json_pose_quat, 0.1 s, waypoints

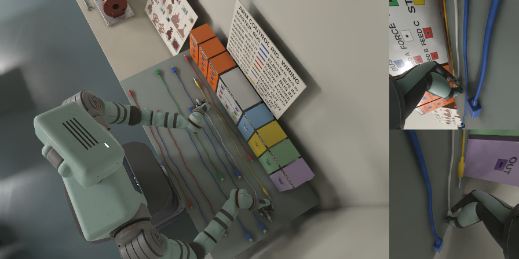R 495 -391 831, 1 -77 -64, 100 1 0, 2, tips 13 28 105, 14 49 106, 5 36 59. L 490 244 831, 0 77 -64, -100 0 0, 2, tips 13 -29 104, 13 -49 105, 5 -37 60. Base. Camera 195 -235 2058, 16 28 -95, 88 -48 1
{"right": {"position": [0.495, -0.391, 0.831], "rotation": [0.301, 0.637, 0.645, -0.296], "gripper": 0.002, "thumb": [0.013, 0.028, 0.105], "index": [0.014, 0.049, 0.106], "middle": [0.005, 0.036, 0.059]}, "left": {"position": [0.490, 0.244, 0.831], "rotation": [0.301, -0.641, 0.640, 0.299], "gripper": 0.002, "thumb": [0.013, -0.029, 0.104], "index": [0.013, -0.049, 0.105], "middle": [0.005, -0.037, 0.060]}, "base": [0.000, 0.000, 0.000]}

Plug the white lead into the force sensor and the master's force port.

{"right": {"rotation": [0.307, 0.633, 0.646, -0.296], "gripper": 0.000, "thumb": [0.015, 0.041, 0.101], "index": [0.016, 0.038, 0.102], "middle": [0.005, 0.036, 0.057]}, "left": {"position": [0.490, 0.243, 0.831], "gripper": 0.000, "thumb": [0.014, -0.039, 0.100], "index": [0.015, -0.038, 0.102], "middle": [0.005, -0.037, 0.057]}, "base": [0.001, 0.000, 0.000]}
